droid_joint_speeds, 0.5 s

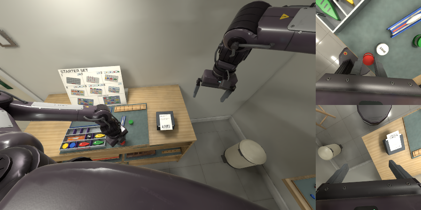R joints 128 26 -119 97 -75 32 156, 496 -127 1187, 0 0 -100, 0 100 0, 110. L joints 78 72 -120 122 -54 -24 18, 295 289 881, 0 0 -100, 91 -42 0, 30. Torso joints 850. Base. Camera 128 19 1553, 59 14 -80, 23 -97 0

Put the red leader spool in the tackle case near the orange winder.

[0.00, 0.00, 0.00, 0.00, 0.00, 0.00, 0.00, 0.00, 0.16, 0.24, 0.10, 0.17, -0.25, 0.10, -0.07, 0.78, 0.000, 0.000, 0.000, 0.000]
